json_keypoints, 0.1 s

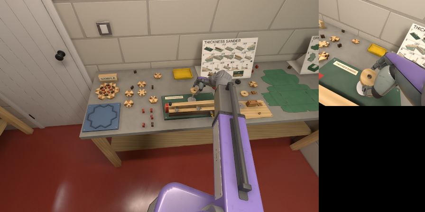R 732 199 127, -18 30 -94, 91 42 -3, 26, tips 15 13 122, 15 75 123, 7 32 70, -8 29 64, -17 31 57. Base. Camera 26 196 828, 57 20 -80, 33 -94 0
{"arm": {"points": [753.2, 162.4, 239.3, 711.3, 189.1, 127.7, 752.8, 208.4, 126.2], "thumb": [15.1, 13.0, 122.4], "index": [15.1, 75.2, 122.9], "middle": [6.7, 32.5, 69.5], "ring": [-7.6, 28.9, 64.3], "little": [-16.9, 30.9, 56.9]}, "base": [0.0, 0.0, 0.000]}

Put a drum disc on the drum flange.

{"arm": {"points": [752.9, 163.0, 229.4, 717.9, 192.8, 117.5, 745.6, 205.7, 116.4], "thumb": [16.4, 31.2, 119.1], "index": [17.3, 54.4, 119.7], "middle": [6.7, 32.5, 69.6], "ring": [-7.8, 29.1, 62.8], "little": [-16.3, 30.8, 58.1]}, "base": [0.0, -0.2, 0.000]}
